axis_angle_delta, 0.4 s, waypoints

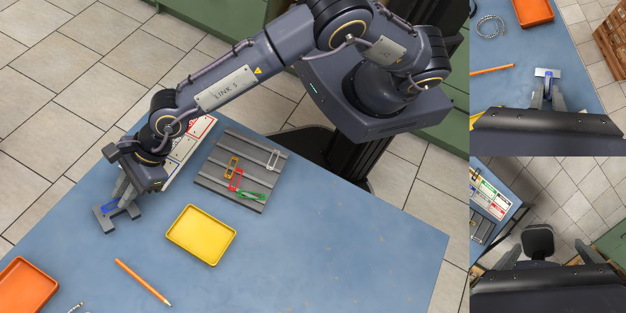R 422 -172 287, 0 0 -100, 0 -100 0, 110. L 705 255 51, 48 14 -86, 28 -96 0, 16. Camera 701 684 811, -27 -50 -82, -94 32 11

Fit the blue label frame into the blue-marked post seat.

right position: -0.1 0.0 0.1; rotation: 0.21 -0.98 0.00 0.1
left position: -7.8 -5.4 0.6; rotation: 0.02 0.00 1.00 15.7; gripper: 1.3
